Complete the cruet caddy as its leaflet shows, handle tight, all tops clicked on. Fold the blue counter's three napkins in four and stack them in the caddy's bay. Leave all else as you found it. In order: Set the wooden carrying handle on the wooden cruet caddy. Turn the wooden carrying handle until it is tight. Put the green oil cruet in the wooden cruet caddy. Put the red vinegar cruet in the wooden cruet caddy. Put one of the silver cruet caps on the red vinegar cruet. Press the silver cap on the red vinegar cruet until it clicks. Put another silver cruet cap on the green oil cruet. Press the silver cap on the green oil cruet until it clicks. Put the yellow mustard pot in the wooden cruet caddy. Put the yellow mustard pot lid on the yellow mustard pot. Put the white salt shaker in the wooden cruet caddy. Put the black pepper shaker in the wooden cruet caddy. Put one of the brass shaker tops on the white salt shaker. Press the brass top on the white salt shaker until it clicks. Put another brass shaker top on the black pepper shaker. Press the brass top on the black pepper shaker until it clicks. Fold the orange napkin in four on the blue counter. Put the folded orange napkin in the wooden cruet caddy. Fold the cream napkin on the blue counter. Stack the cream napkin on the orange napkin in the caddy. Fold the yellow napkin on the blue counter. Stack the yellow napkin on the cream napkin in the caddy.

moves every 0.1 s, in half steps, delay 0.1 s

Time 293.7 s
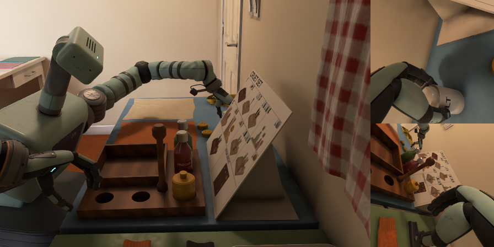C521 R451576363540591508563467570040t513513604i518566605m504565605e356577338 L536607534512598517417500556036t513486604i518437605m504437605e451571580

Lt500488498i499507499m500505499
Lt501489498i499507499
hold
hold
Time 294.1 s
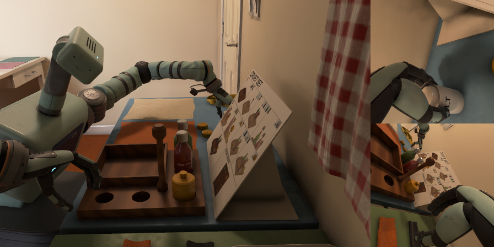C521 R451576363540591508563467570040t513513604i518566605m504565605e356577338 L536607534512598517417500556036t513485604i518437605m503437605e451571580

L500486500
L499472499
L496454499
L491442497500502500500
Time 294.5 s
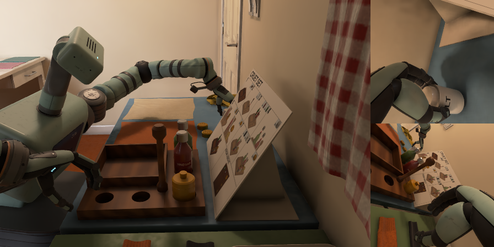C521 R451576363540591508563467570040t513513604i518566605m504565605e356577338 L536602534511598517417500555036t513486604i518437605m503437605e451570580

L473440485500508500500t500487498i500508499
L454446472500514500500t500485498i500510499m500506499
L439464463500518500500t500484497i500511498
L427482457500520500500
